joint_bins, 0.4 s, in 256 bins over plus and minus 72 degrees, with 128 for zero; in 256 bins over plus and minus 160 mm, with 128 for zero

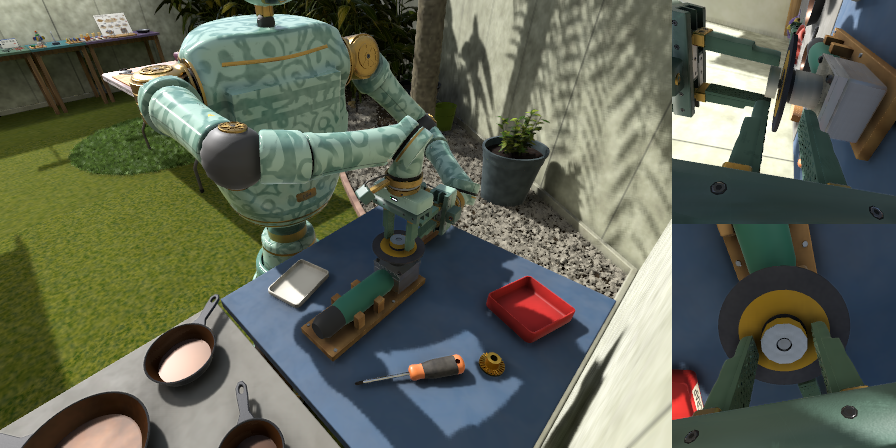R joints 93 4 -97 86 117 -99 19, 440 45 132, 0 0 -100, -100 -7 0, 45. L joints 17 45 -35 96 158 -60 3, 424 128 109, 19 -98 0, 0 -1 -100, 26. Torso joints 345. Base. Camera 832 -382 585, -67 46 -58, 60 80 -5

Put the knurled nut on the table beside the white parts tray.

138 126 116 129 133 143 208 105 128 128 128 128 128 128 128 60 128 128 128 128
